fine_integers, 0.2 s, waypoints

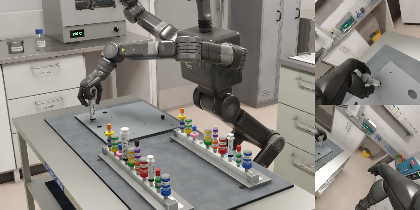R 370 -396 1273, 0 0 -100, 100 0 0, 96, tips 15 -12 123, 21 106 124, 4 106 125, -13 107 122, -28 104 102. L 639 50 956, 0 0 -100, -99 17 0, 30, tips 15 -23 124, 24 -68 125, 6 -69 125, -10 -40 66, -22 -40 59. Base. Camera 1241 1654 1534, -46 -82 -33, -87 50 -2
37023,-39603,127273,-22214,-22210,-8,9600,1494,-1203,12306,2111,10564,12424,395,10632,12532,-1255,10668,12163,-2815,10435,10223,63881,4995,95577,20204,-24006,30,3027,1539,-2311,12450,2371,-6805,12534,640,-6871,12520,-1019,-4016,6575,-2175,-3950,5913,0,0,0

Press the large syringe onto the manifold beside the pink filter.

37002,-39617,127218,-22211,-22198,-1,9600,1492,-1200,12307,2112,10562,12425,393,10631,12533,-1256,10666,12164,-2816,10434,10224,63795,5003,95175,20206,-24005,24,2150,1539,-2811,12450,2371,-6305,12534,640,-6371,12520,-1021,-4018,6542,-2173,-3966,5912,1,3,0
